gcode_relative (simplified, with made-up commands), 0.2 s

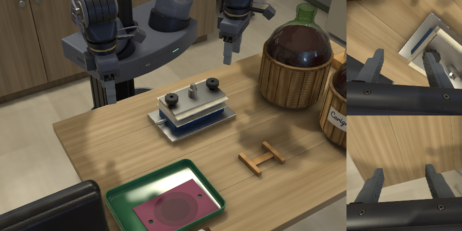R 434 -430 181, 0 1 -100, 90 -45 0, 61. L 532 -71 170, 0 0 -100, 32 -95 0, 59. Camera 1163 -922 835, -54 53 -65, 70 71 0

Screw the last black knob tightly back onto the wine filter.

T2 G91 G1 X1.3 Y16.1 Z8.7 A0.1 B-0.1 C13.6 S58.9
